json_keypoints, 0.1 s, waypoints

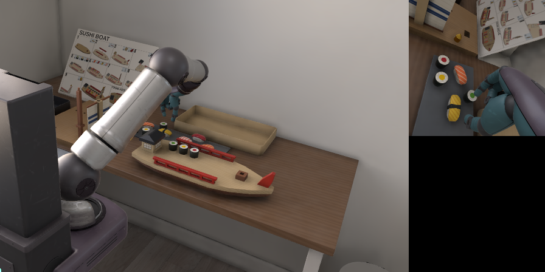R 653 102 86, 0 0 -100, 34 94 0, 22, tips 15 21 124, 15 73 126, 7 43 74, -9 41 66, -21 39 60. Base. Camera -534 -589 721, 81 37 -46, 46 -88 10
{"arm": {"points": [654.0, 101.8, 205.9, 646.2, 82.3, 86.0, 660.6, 121.4, 85.9], "thumb": [14.9, 21.3, 124.4], "index": [15.3, 72.8, 125.5], "middle": [6.5, 43.1, 74.2], "ring": [-9.5, 40.6, 65.8], "little": [-21.0, 39.2, 59.6]}, "base": [0.0, 0.0, 0.000]}

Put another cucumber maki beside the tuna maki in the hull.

{"arm": {"points": [678.2, 134.6, 176.0, 671.0, 114.7, 56.0, 685.8, 154.9, 56.0], "thumb": [15.0, 21.2, 124.4], "index": [15.3, 73.1, 125.4], "middle": [6.5, 43.2, 74.4], "little": [-20.9, 39.2, 59.8]}, "base": [0.1, -0.1, 0.000]}
